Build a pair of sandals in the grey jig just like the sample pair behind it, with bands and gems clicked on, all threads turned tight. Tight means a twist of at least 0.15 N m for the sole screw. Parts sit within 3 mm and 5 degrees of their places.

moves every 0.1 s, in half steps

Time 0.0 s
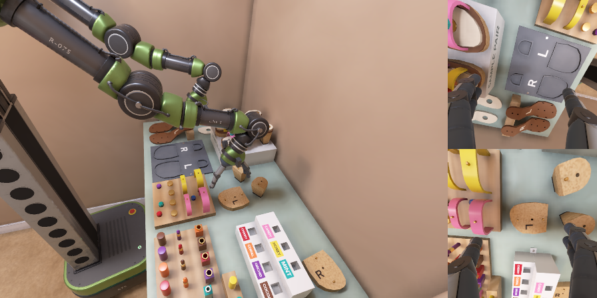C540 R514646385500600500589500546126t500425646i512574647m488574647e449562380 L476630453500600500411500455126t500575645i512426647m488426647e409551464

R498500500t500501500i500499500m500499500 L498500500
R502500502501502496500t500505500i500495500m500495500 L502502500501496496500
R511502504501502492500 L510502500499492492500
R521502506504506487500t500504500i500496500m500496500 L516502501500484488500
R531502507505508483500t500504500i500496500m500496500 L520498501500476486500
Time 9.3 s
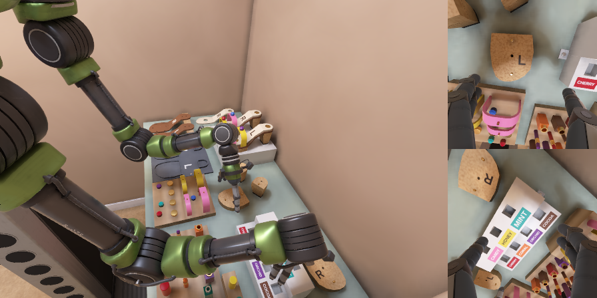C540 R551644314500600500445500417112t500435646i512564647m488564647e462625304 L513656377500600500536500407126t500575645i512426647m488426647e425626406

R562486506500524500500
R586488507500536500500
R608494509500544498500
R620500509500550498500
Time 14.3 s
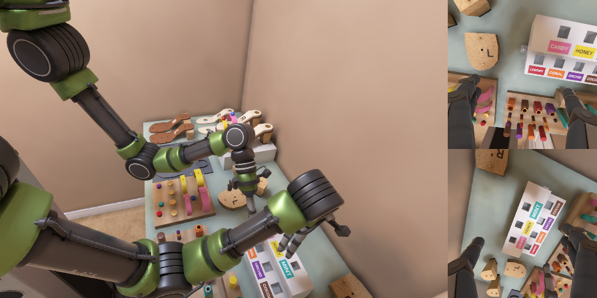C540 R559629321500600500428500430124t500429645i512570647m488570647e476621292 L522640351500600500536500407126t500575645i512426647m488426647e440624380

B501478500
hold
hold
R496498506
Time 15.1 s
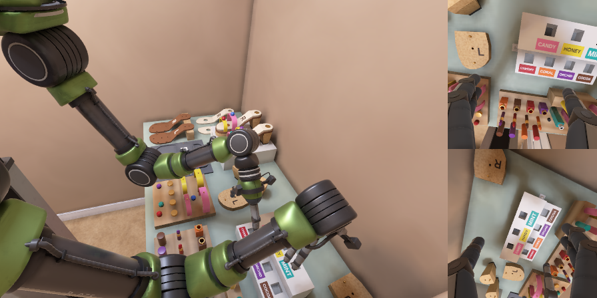C540 R560629317500600500428500430124t500429645i512570647m488570647e478621287 L524640346500600500536500407126t500575645i512426647m488426647e442624375

hold
hold
hold
hold
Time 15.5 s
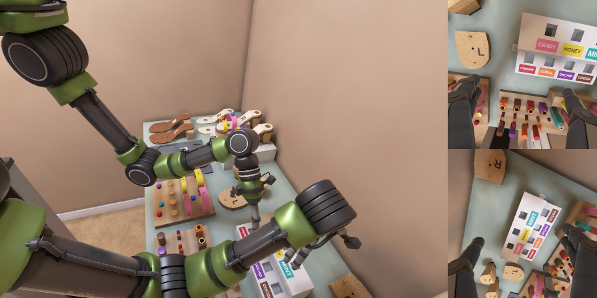C540 R560629317500600500428500430124t500429645i512570647m488570647e478621287 L524640346500600500536500407126t500575645i512426647m488426647e442624374

R498504500 L498504500
R498516500e500516500 L498516500e500516500
R498534500e500534500 L498536500e500534500
R498554500e498550500 L498554500e498550500
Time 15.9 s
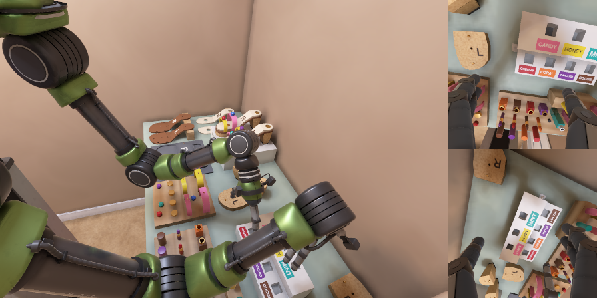C540 R560631317500600500428500430124t500429645i512570647m488570647e478623287 L524642346500600500536500407126t500575645i512426647m488426647e442626374

R498566500e496558498 L498566500e496556500
R498566500e496558500 L498566500e498556500
R498562500e498558500 L498562500e498556500
R498548500e504554500 L498550500e504554500
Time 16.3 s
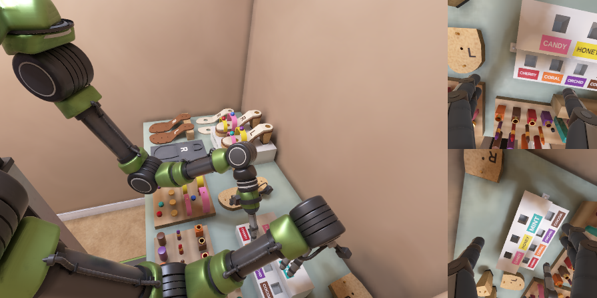C540 R560641317500600500428500430124t500429645i512570647m488570647e477632287 L524652346500600500536500407126t500575645i512426647m488426647e441635375

R498532500e506542502 L498532500e506542500
hold
hold
hold
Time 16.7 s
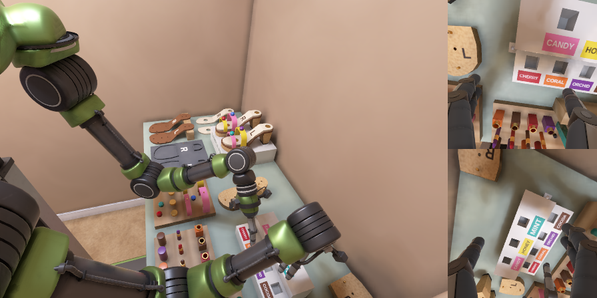C540 R560645317500600500428500430124t500429645i512570647m488570647e478637287 L524656346500600500536500407126t500575645i512426647m488426647e442640374

hold
R496488500502488496500
R496474498504474492500
R490464498506450484500
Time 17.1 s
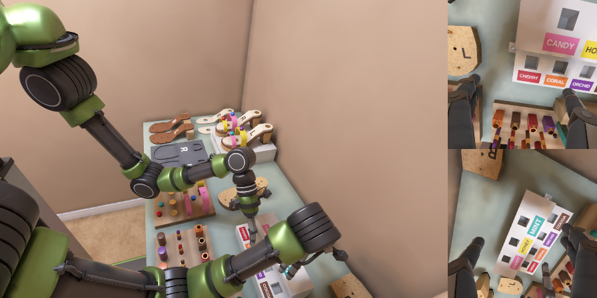C540 R560643317502600501432502427124t500429645i512570647m488570647e478637287 L524656346500600500536500407126t500575645i512426647m488426647e442640374

R484462496506432480500
R482468498506424476500
R486472502506428474500
R504470512510438468500
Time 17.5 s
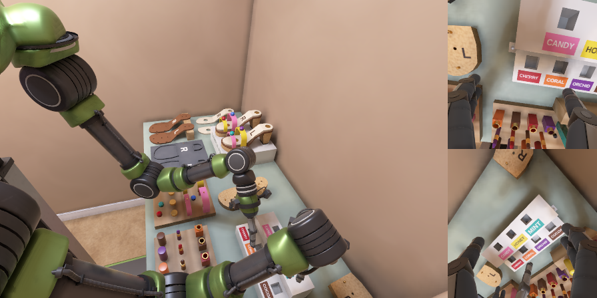C540 R558638317513599506465511407124t500429645i512570647m488570647e478638284 L524656346500600500536500407126t500575645i512426647m488426647e442640374

R524462522514448458500
R544446534520452444500
R554434542519454432500
R548434542516460434500
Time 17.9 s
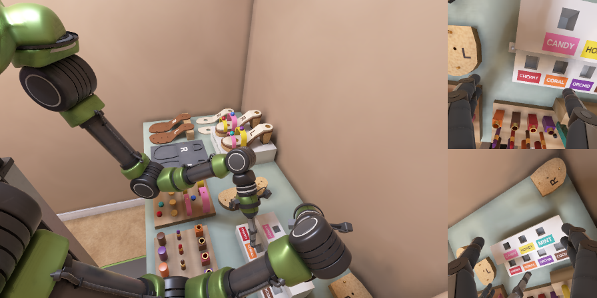C540 R564630322535591521497524403124t500429645i512570647m488570647e478638283 L524656346500600500536500407126t500575645i512426647m488426647e442640374

R534444534510466442500
R510466528500466454500
R488484522488460460500
R474498522472448456500
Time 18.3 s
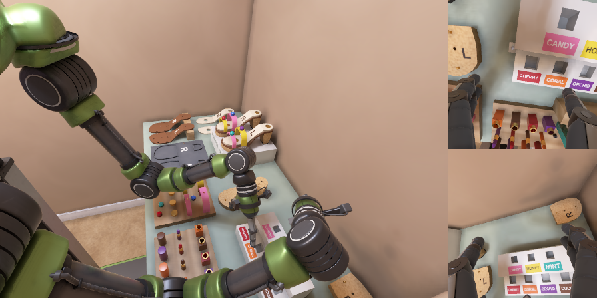C540 R569622327555577532524522406124t500429645i512570647m488570647e477638282 L524656346500600500536500407126t500575645i512426647m488426647e442640374

R470504522458438450500
R482506518448436440500
R500504510440438434500
R520504498433444432500
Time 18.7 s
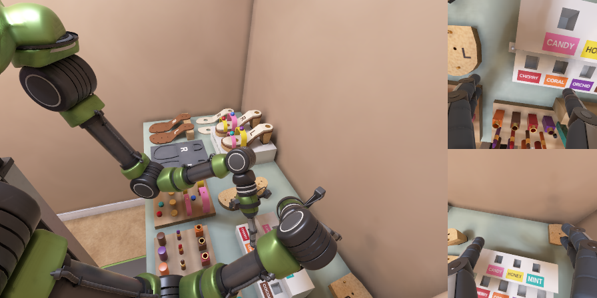C540 R566623330566567534556486418124t500429645i512570647m488570647e475639284 L524656346500600500536500407126t500575645i512426647m488426647e442640374

R532502488429450431500
R542498480425454433500
R546496472422456435500
R544492466418456439500
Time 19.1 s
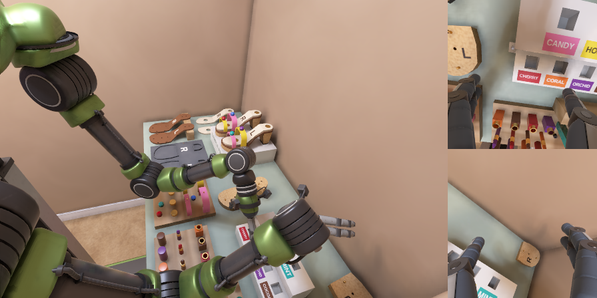C540 R573622327580552529559437450124t500429645i512570647m488570647e475639286 L524656346500600500536500407126t500575645i512426647m488426647e442640374

R542492462414456445500
R534494460408456453500
R528496458404456459500
R518500456402456469500
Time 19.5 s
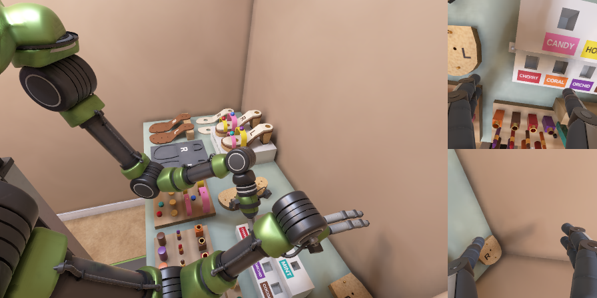C540 R579621321587541527542409502124t500429645i512570647m488570647e476638288 L524656346500600500536500407126t500575645i512426647m488426647e442640374

R512504454400454479500
R506506456398454489500
R502508460398454495500
R500506468398452499500
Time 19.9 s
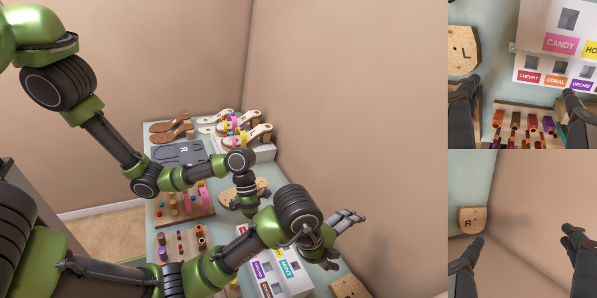C540 R581622314584548525525424559124t500429645i512570647m488570647e476638290 L524656346500600500536500407126t500575645i512426647m488426647e442640374

R498504474400450503500
R498500486402446507500
R498496500404442509500
R498494516408436507500
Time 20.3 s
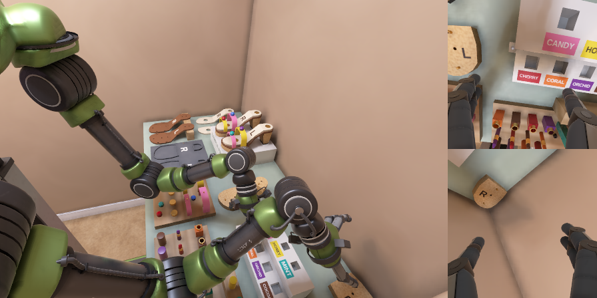C540 R581622310576562519503467594124t500429645i512570647m488570647e477637293 L524656346500600500536500407126t500575645i512426647m488426647e442640374

R498494528414434507500
R498494534426436505500
R498496532440442504500
R488512522454454512500
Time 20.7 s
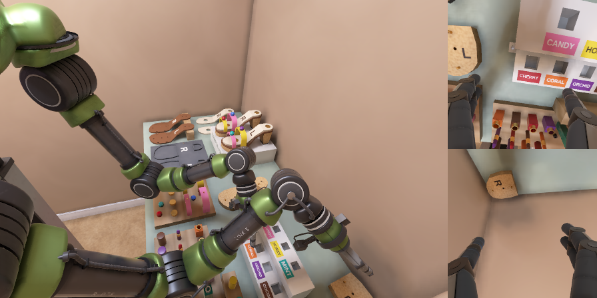C540 R581621315567572516469509595124t500429645i512570647m488570647e476636296 L524656346500600500536500407126t500575645i512426647m488426647e442640374

R476530508466468522500
R468554496472476540500
R472568484476480552500
R496564478484488552500
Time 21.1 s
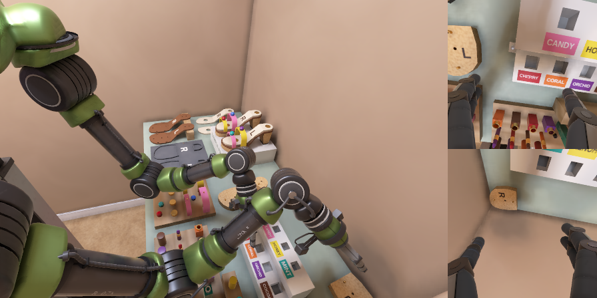C540 R577628315551585512451518585124t500429645i512570647m488570647e477636296 L524656346500600500536500407126t500575645i512426647m488426647e442640374

R524550476492498542500
R556534476498506532500
R580526475500510524500
R602532475502512520500
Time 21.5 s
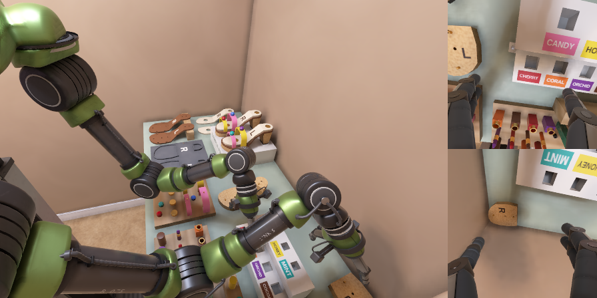C540 R583635312532594509448509585124t500429645i512570647m488570647e487629296 L524656346500600500536500407126t500575645i512426647m488426647e442640374

R612548473502512518500
R600578475502512518500
R576604479502512518500
R542620484502512516500
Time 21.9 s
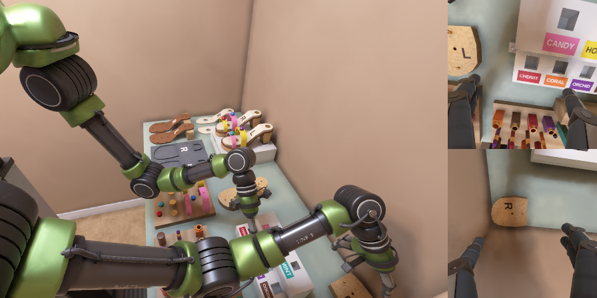C540 R600646308521597508453503588124t500429645i512570647m488570647e500617296 L524656346500600500536500407126t500575645i512426647m488426647e442640374

R516620488500510512500
R500600492500508508500
R494572494
R494540498500504502500
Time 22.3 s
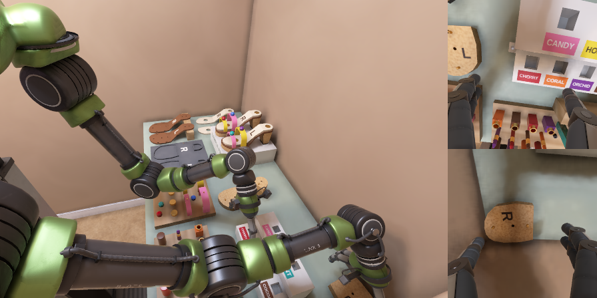C540 R602663306515599507457500590124t500429645i512570647m488570647e502615295 L524656346500600500536500407126t500575645i512426647m488426647e442640374

hold
hold
R498502500
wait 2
R498500500t500508500i500492500m500492500
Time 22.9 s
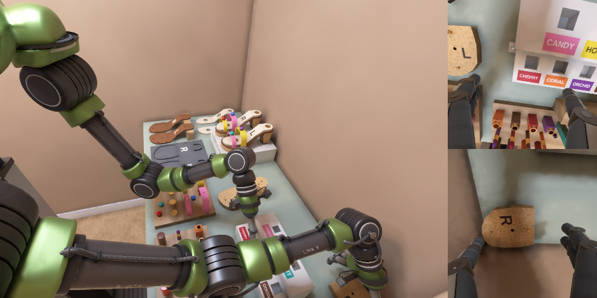C540 R601665306515599507458500591124t500429645i512570647m488570647e502615295 L524656346500600500536500407126t500575645i512426647m488426647e442640374

Rt500512500i500488500m500488500
R500500502500498500500t500511500i500489500m500489500
Rt500511500i500489500m500489500
R500500502502498500500t500511500i500489500m500489500
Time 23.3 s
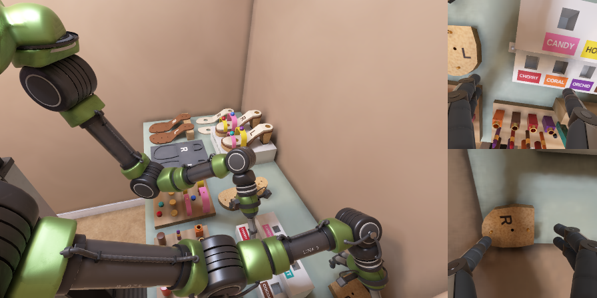C540 R602665306515599507458500591097t500442646i512556647m488556647e502615295 L524656346500600500536500407126t500575645i512426647m488426647e442640374

R500500502t500511500i500489500m500489500
R502500502502498500500t500511500i500489500m500489500
R502500502t500511500i500488500m500488500
R504500502502498500500t500511500i500488500m500488500
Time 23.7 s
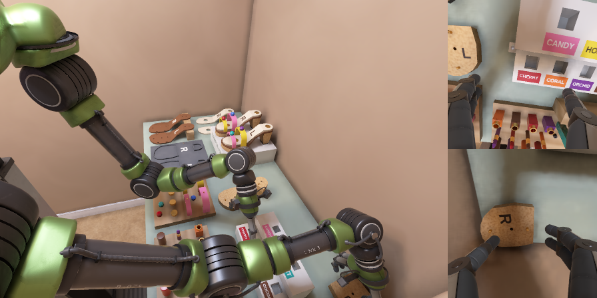C540 R602665306515599508457499590069t500456646i512542647m488542647e503614295 L524656346500600500536500407126t500575645i512426647m488426647e442640374

R504500504502498500500t500512500i500488500m500488500
R504500504502496498500t500512500i500488500m500488500
R504500502502496498500t500512500i500488500m500488500
R504502502t500503500i500499500m500499500
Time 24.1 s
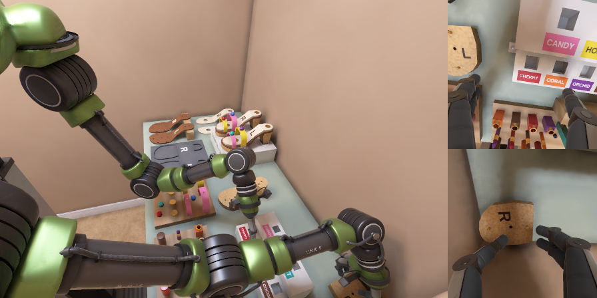C540 R603665307515598509455498589040t500471646i512528647m488528647e503614295 L524656346500600500536500407126t500575645i512426647m488426647e442640374

R506502500502498500500t500514496i500489497m500489497
R506502502504496500500t500504500i500496500m500496500
R508500500t500512497i500490498m500490498
R508500500504496500500t500526488i500479493m500479493
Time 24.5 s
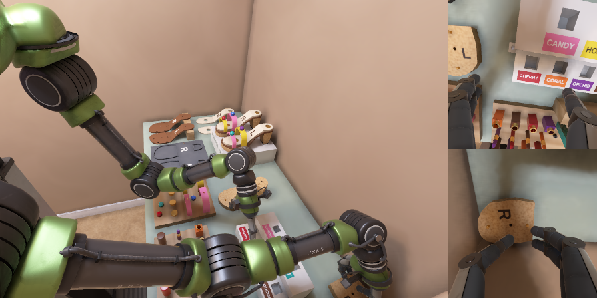C540 R604665307515598511454497589024t500480644i512521646m488521646e504613295 L524656346500600500536500407126t500575645i512426647m488426647e442640374

R508500498502496500500t500505499i500496499m500496499
R508502498502496500500t500490504i500506502m500506502
R508502498502496500500
R508504498504496500500i500507502m500507502
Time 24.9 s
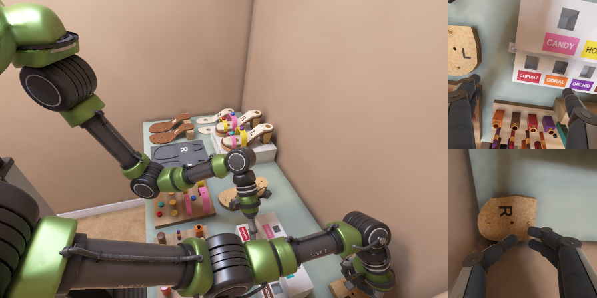C540 R606666307514598513452496588019t500482644i512518645m488518645e506611294 L524656346500600500536500407126t500575645i512426647m488426647e442640374

R508504496i500503501m500503501
R506504496504496500500
R506504496
R506504496502496500500t500499500
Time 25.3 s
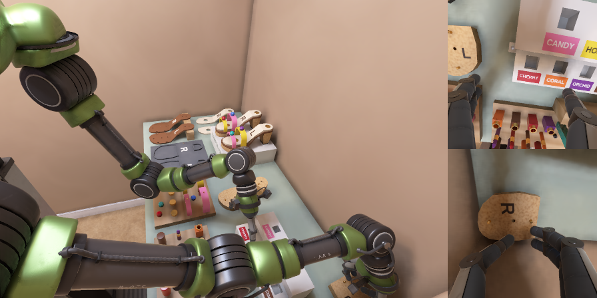C540 R607666306514598515450494586025t500479645i512521646m488521646e507610293 L524656346500600500536500407126t500575645i512426647m488426647e442640374

R506506496502496500500
R506508496
R506510496502498500500
R506510496502498500500
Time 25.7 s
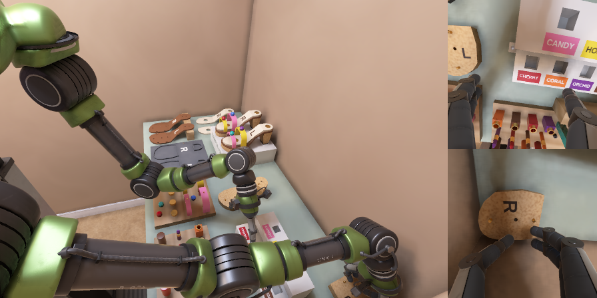C540 R609667306513598516449493586026t500478645i512521646m488521646e508609293 L524656346500600500536500407126t500575645i512426647m488426647e442640374

R504510496
R504510496502498498500
R502512496
R502514496
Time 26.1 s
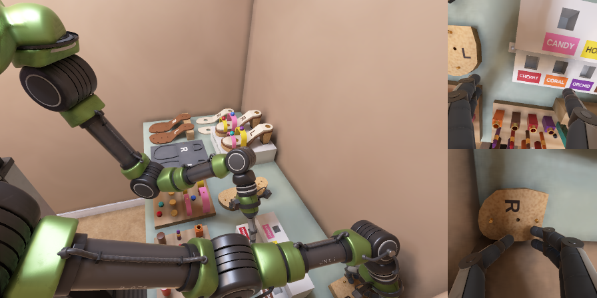C540 R610669305514598517448492585026t500478645i512521646m488521646e508608292 L524656346500600500536500407126t500575645i512426647m488426647e442640374

R502514496
R500514498
R498514498
R498510500
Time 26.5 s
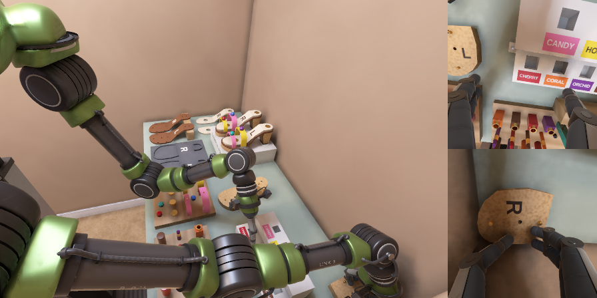C540 R610671305514597518448492585026t500478645i512521646m488521646e509607292 L524656346500600500536500407126t500575645i512426647m488426647e442640374

hold
hold
R498502500
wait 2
R498504500
R498508500
